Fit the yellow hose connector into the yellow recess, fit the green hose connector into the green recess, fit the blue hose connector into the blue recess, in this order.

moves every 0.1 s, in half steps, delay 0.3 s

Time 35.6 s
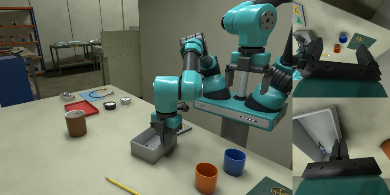C521 R514606402500600500579500439003 L574556399499600500568501427094

hold
R501500502500500500519
hold
hold
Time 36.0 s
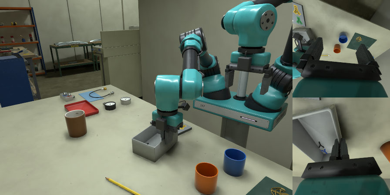C521 R515606405500600500579500439003 L574556399499600500568501427094

hold
hold
R500490500
R500478500
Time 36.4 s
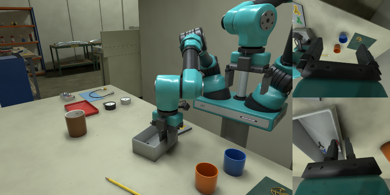C521 R515606405500600500579500439022 L574556399499600500568501427094

R500464500
R497456500
R490464497
R485482493500500500540
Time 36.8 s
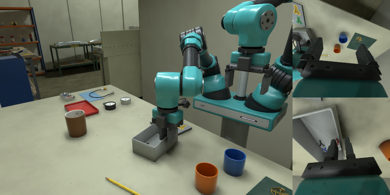C521 R515603405500600500579500439022 L574556399499600500568501427094

R478496494500500500540
R471498491500500500540
R467500489500500500540
R466502488500500500540
